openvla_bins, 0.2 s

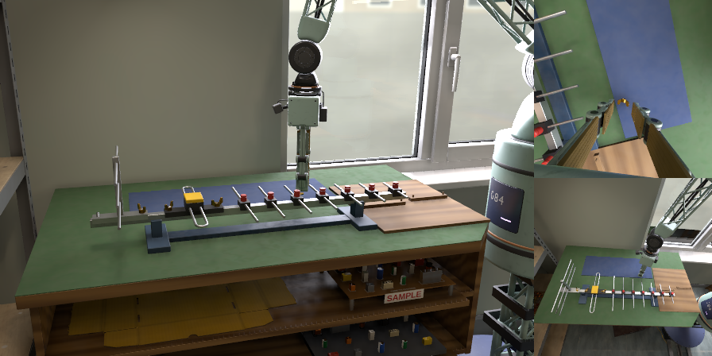R 101 5 1451, 0 96 29, 13 -29 95, 45. Base. Camera 1293, 0 -96 -29

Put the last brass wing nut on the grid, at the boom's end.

129 141 132 128 128 128 65 128 128 128
